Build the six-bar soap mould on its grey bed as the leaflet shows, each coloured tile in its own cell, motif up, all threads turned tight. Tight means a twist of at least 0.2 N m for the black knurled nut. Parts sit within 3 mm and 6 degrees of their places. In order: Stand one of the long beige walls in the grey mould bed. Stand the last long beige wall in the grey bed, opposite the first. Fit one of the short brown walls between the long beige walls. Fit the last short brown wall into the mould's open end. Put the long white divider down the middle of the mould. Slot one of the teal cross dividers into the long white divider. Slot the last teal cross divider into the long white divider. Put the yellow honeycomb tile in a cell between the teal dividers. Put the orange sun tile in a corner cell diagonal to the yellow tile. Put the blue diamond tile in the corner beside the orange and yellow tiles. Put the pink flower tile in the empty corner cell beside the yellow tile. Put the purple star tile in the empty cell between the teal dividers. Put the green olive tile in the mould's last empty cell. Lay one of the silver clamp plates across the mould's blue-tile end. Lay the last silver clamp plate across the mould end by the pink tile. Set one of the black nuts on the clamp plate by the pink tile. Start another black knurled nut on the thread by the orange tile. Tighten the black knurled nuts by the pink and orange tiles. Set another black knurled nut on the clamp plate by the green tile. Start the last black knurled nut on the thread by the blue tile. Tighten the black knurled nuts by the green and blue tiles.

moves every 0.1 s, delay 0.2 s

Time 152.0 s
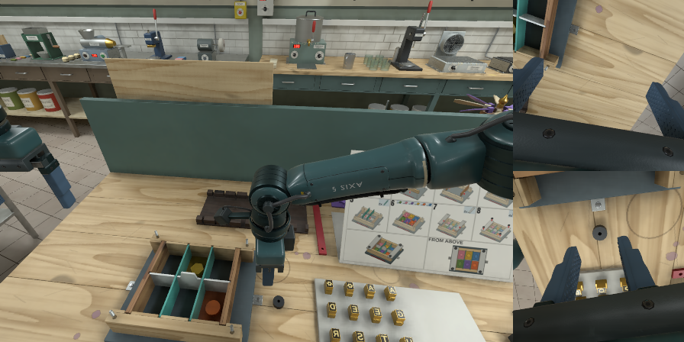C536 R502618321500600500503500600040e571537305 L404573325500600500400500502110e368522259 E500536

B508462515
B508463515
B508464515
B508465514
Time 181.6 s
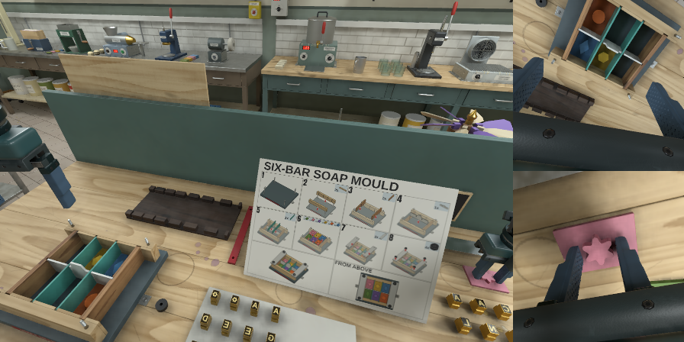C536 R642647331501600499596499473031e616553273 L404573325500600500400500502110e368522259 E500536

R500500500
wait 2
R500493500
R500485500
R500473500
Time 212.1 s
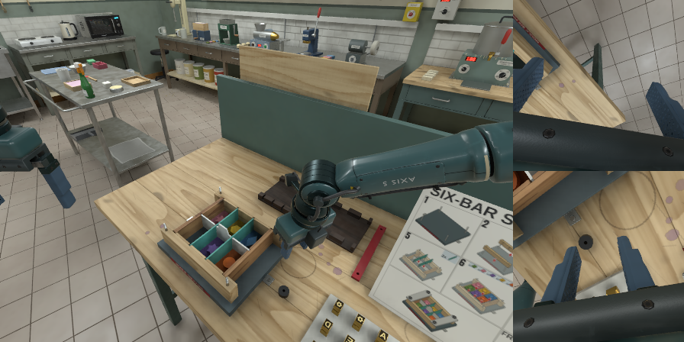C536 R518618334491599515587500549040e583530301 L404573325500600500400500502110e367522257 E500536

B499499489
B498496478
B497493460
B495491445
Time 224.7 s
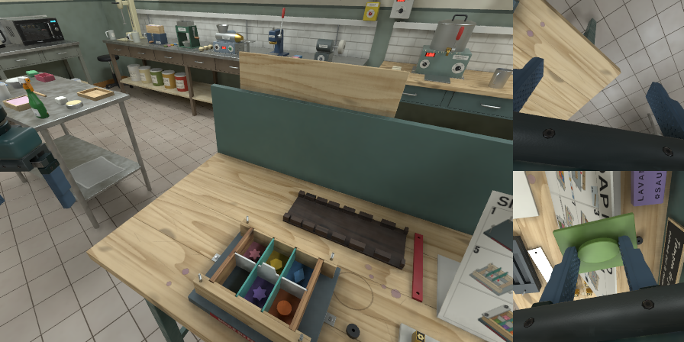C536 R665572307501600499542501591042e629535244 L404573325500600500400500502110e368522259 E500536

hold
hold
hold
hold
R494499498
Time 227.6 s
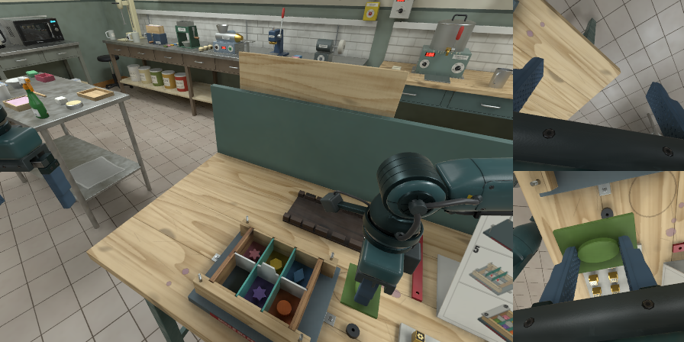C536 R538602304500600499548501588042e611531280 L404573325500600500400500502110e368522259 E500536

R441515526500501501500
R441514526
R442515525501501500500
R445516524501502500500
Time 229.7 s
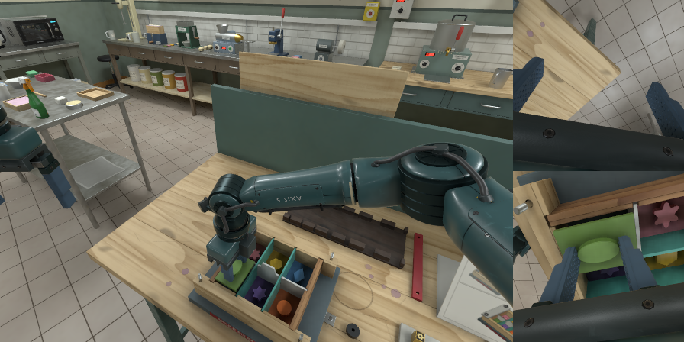C536 R485629329500600500552500585042e553548307 L404573325500600500400500502110e368522259 E500536

R500506501
R500505500
hold
hold
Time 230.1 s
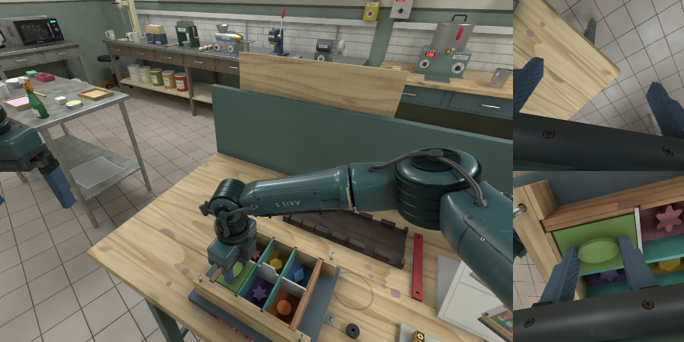C536 R485631330500600500552500585042e552550307 L404573325500600500400500502110e368522259 E500536

hold
R500503500
R500508500
R500514500
R500518500
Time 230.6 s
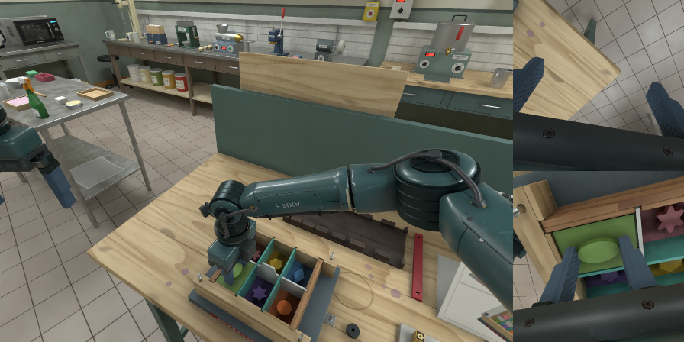C536 R485632329500600500552500585042e552551307 L404573325500600500400500502110e368522259 E500536

R500518500
R500516500
R500510500
R500506500
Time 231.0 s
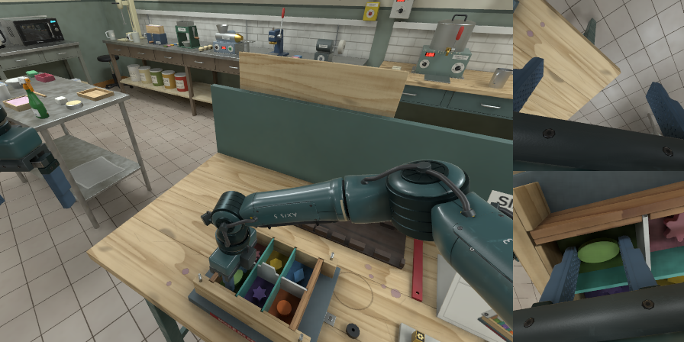C536 R485639329500600500552501585042e551555306 L404573325500600500400500502110e368522259 E500536

hold
hold
R500500500500500500510
R500500500500500500506
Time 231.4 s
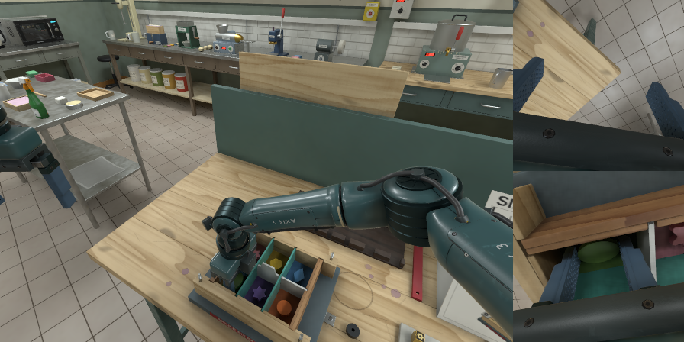C536 R486642329500600500552500585042e550557306 L404573325500600500400500502110e368522259 E500536

hold
R500500500
R500499500
R500494500
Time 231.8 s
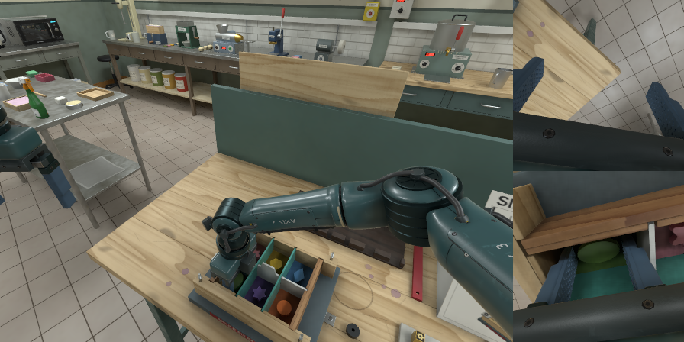C536 R486642329500600500552500585048e550557306 L404573325500600500400500502110e368522259 E500536

R500486500
R500474500
R500464499e506476503
R500459500
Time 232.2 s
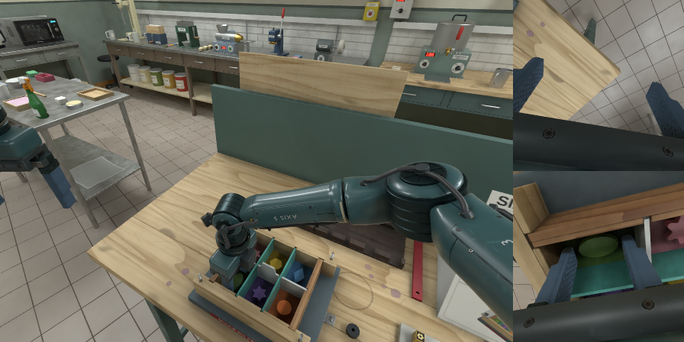C536 R486638329500600500552500585048e551555306 L404573325500600500400500502110e368522259 E500536

R501461500
R500471500
R500481500
R500491499
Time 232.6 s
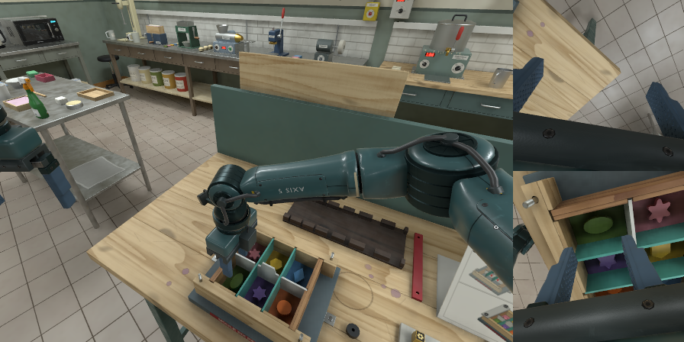C536 R486621330500600500552500585048e554545308 L404573325500600500400500502110e368522259 E500536

R500497500
hold
hold
hold
B499498500
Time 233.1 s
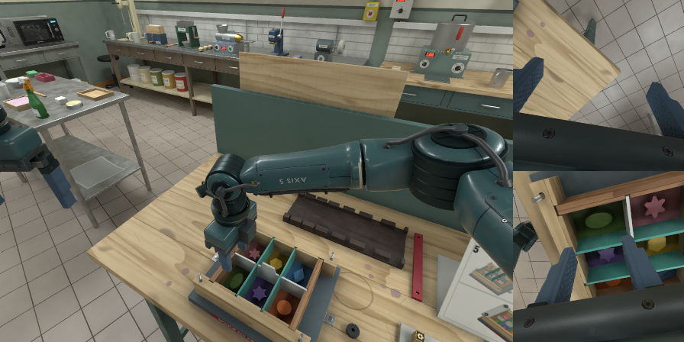C536 R486618329500600500552500585048e554542308 L404573325500600500400500502110e368522259 E500536

B497496501
B495493503
B493490504
B491487504
B489484505
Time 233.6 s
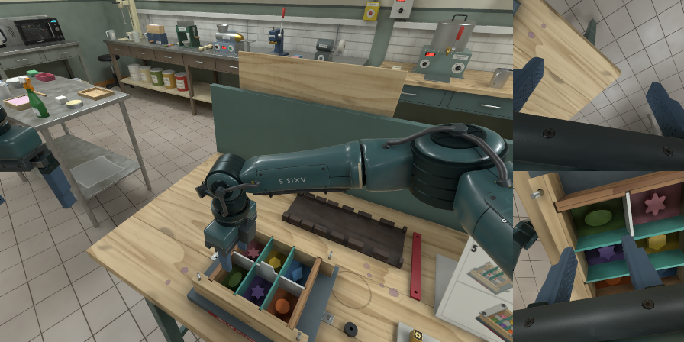C536 R486618329500600500552500585048e554542307 L404573325500600500400500502110e368522259 E500536

B487481506
B485478507
B483476507
B482474508
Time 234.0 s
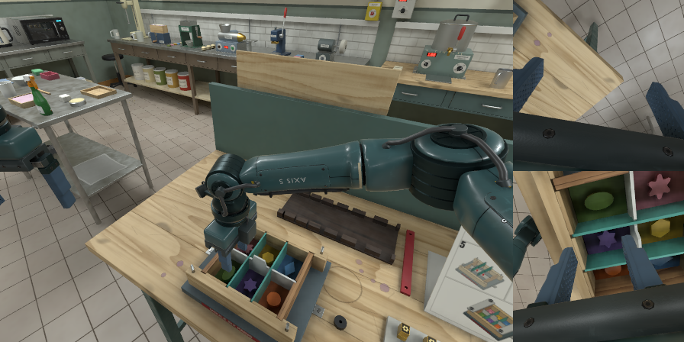C536 R486618329500600500552500585048e555542307 L404573325500600500400500502110e368522259 E500536

B481472509
B479469510
B477467511
B477466511
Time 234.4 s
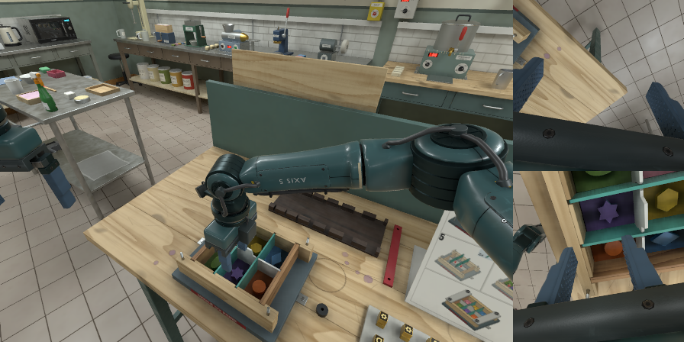C536 R486618329500600500552500585048e555542308 L404573325500600500400500502110e368522259 E500536

B476465511
B475463512
B474462512
B473461513
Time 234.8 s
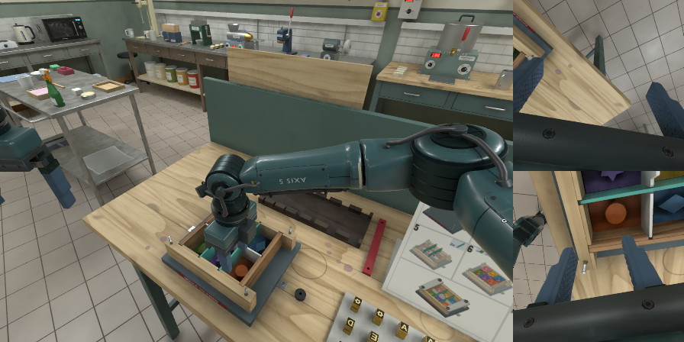C536 R486618329500600500552500585048e554542308 L404573325500600500400500502110e368522259 E500536

B473460513
B473460513
B472459513
B472459513
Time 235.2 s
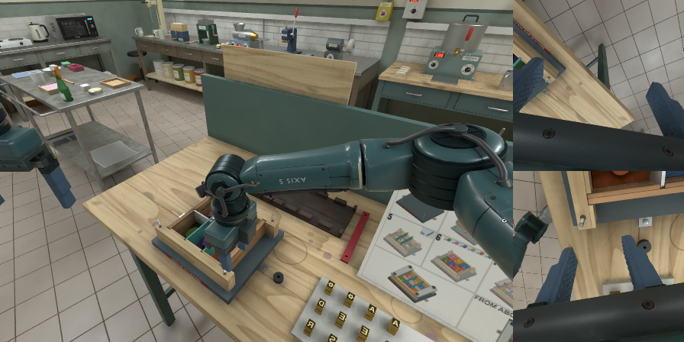C536 R486618329500600500552500585048e554542308 L404573325500600501400500502110e368522259 E500536

B472460513
B473461512
B474461512
B474461512
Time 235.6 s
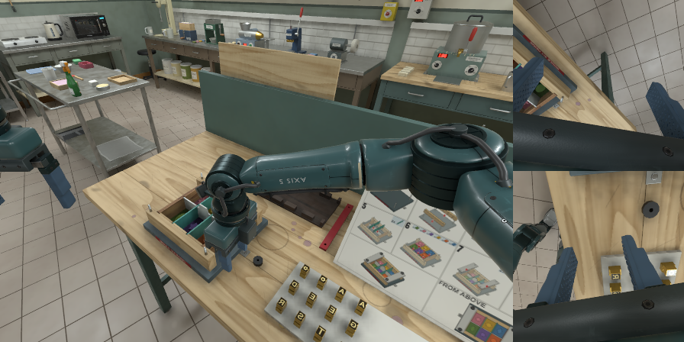C536 R485618329500600500552500585048e554542308 L404573325500600501400500502110e368522259 E500536

B474463512
B475465512
B477466511
B478467510
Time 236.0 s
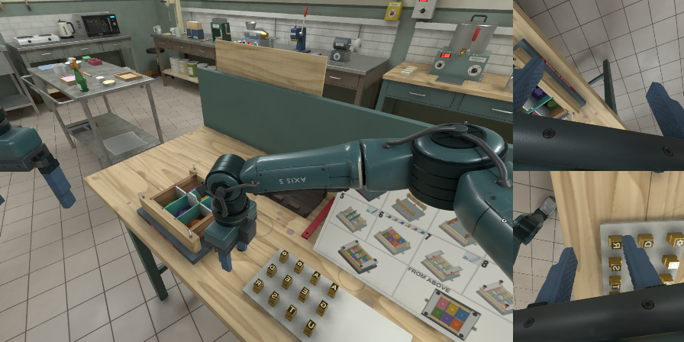C536 R485618329500600500552500585048e554542308 L404573325500600500400500502110e368522259 E500536

B479469510
B481472509
B482474509
B484476508
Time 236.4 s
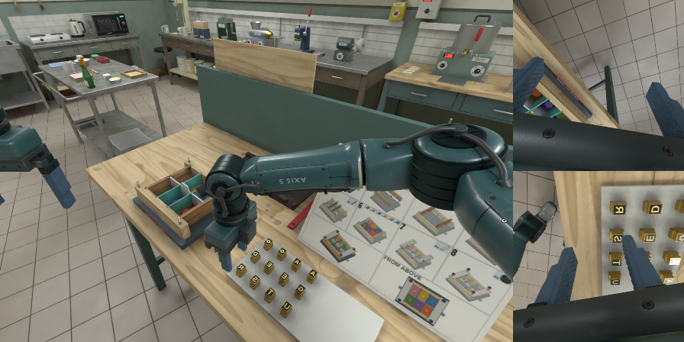C536 R485618329500600500552500585048e554542308 L404573325500600500400500502110e368522259 E500536

B485479507
B487482506
B489484505
B491487504
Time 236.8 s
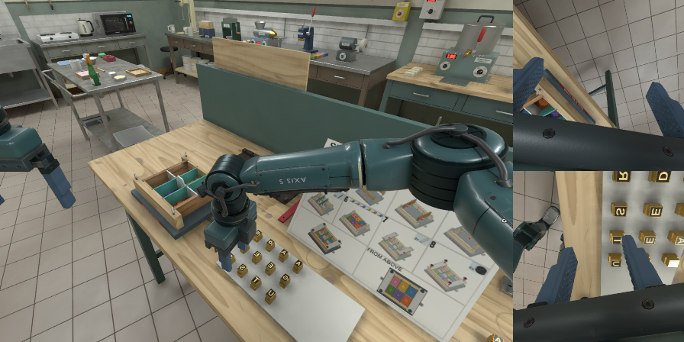C536 R485618329500600500552500585048e554542308 L404573325500600501400500502110e368522259 E500536

B493490503
B495493502
B497495501
hold
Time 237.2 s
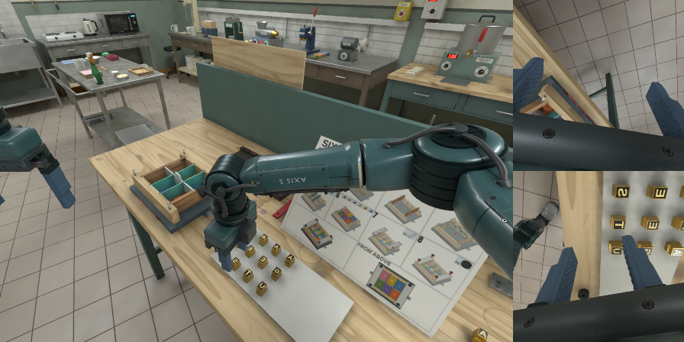C536 R485618329500600500552500585048e554542308 L404573325500600501400500502110e368522259 E500536

hold
hold
hold
hold
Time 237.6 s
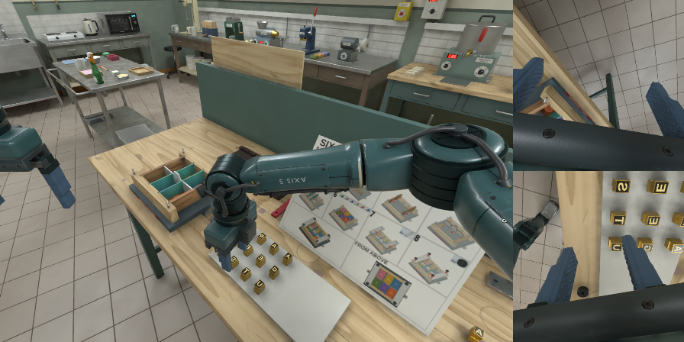C536 R485618329500600500552500585048e554542308 L404573325500600500400500502110e368522259 E500536

R507498498500500500518
R514498495
R526499491500501500500
R537500486500502500500
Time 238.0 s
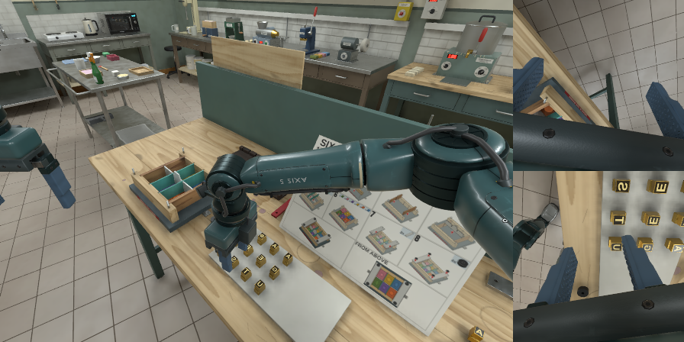C536 R486618329500600500552500585048e556542308 L404573325500600500400500502110e368522259 E500536

R549500482500502500500
R558500479500502500500
R561500478500503500500
R563500477499503499500
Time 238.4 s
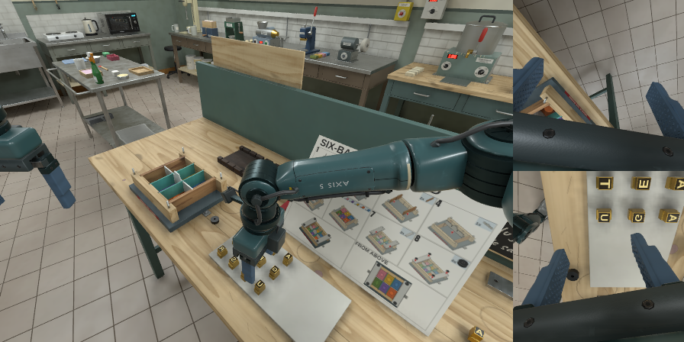C536 R502617323500600500554500584066e571540305 L404573325500600500400500502110e368522259 E500536

R563501477499502499500e556494468
R563501477499502499500e555495462
R562500477500502500500e554497455
R563500477500503500500
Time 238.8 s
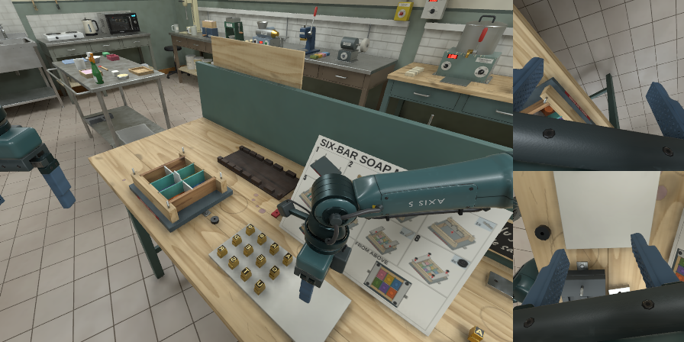C536 R528617313499600500557500582066e596537294 L404573325500600500400500502110e368522259 E500536

R563501476499503499500
R563500477499502499500
R563500477499502499500
R563500477500503499500
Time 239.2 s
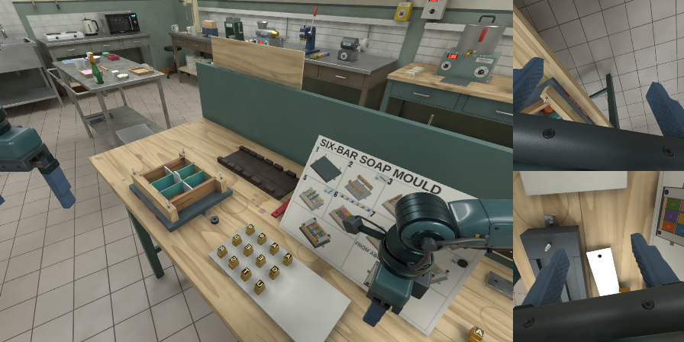C536 R554617302499600500561500580066e618538271 L404573325500600500400500502110e368522259 E500536

R563500477
R563501477500502500500
R564501478499503500500e500515430
R563500479499503499500e494515441
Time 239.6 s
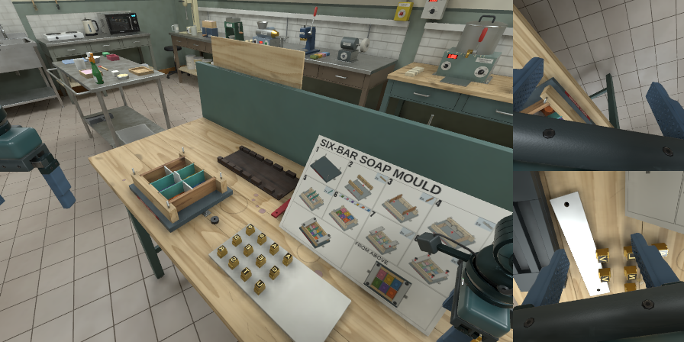C536 R581617292499600501563500578066e630543238 L404573325500600500400500502110e368522259 E500536

R562500485499502499500e492511456
R561500493500502499500e494505473
R559501507500503499500e498501495
R557501518499503499500e503498514
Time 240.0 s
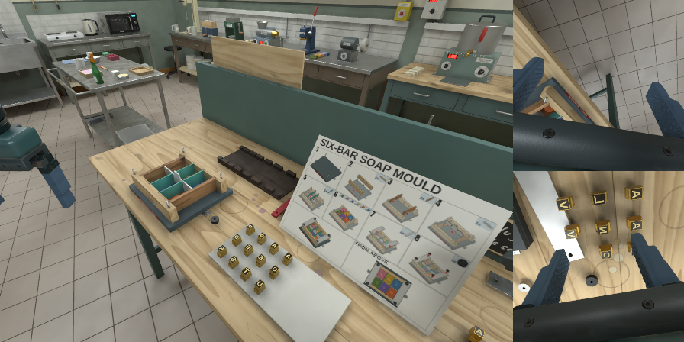C536 R607617283499600500566500575066e628548212 L404573325500600501400500502110e368522259 E500536

R555500530499503499500e507493531
R554500538500503499500
R553500542500503500500
R552501541
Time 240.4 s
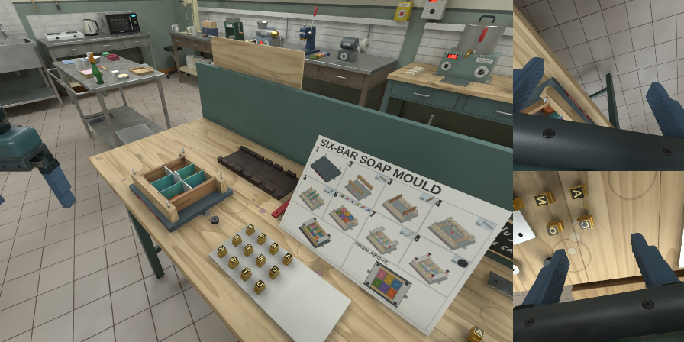C536 R632618288500600499569501572066e628547216 L404573325500600500400500502110e368522259 E500536

R546505537500502499500
R539509532e494490552
R529516525501502499500
R521521518
